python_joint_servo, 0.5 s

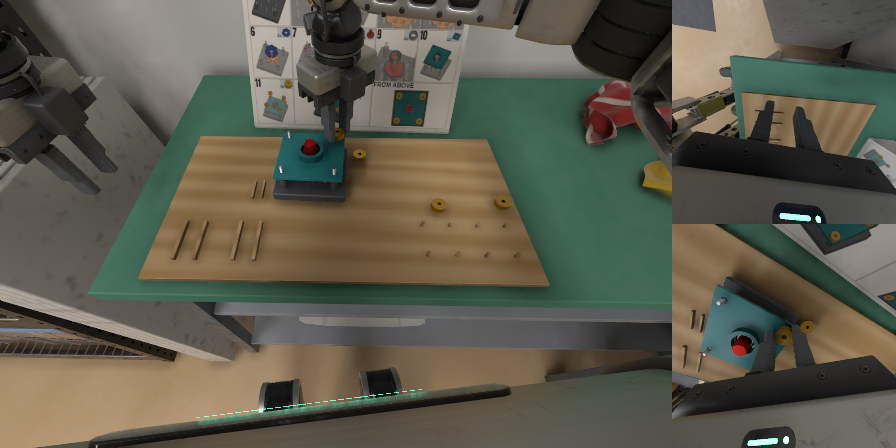R joints 95 16 -97 73 -83 86 -157, 514 -53 82, 0 0 -100, 55 -83 0, 23. L joints 104 64 -97 113 98 -93 125, 398 276 127, 0 0 -100, 97 -25 0, 28. Torso joints 379. Base. Head -6 56. Camera 110 -7 390, 56 -6 -83, -11 -99 0
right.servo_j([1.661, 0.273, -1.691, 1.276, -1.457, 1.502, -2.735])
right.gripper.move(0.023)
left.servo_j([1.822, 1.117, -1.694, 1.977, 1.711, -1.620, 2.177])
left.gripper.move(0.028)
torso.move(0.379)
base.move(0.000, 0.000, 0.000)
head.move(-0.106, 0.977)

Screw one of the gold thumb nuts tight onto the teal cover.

right.servo_j([1.680, 0.271, -1.729, 1.281, -1.435, 1.476, -1.657])
right.gripper.move(0.000)
left.servo_j([1.820, 1.117, -1.695, 1.977, 1.709, -1.618, 2.177])
left.gripper.move(0.027)
torso.move(0.381)
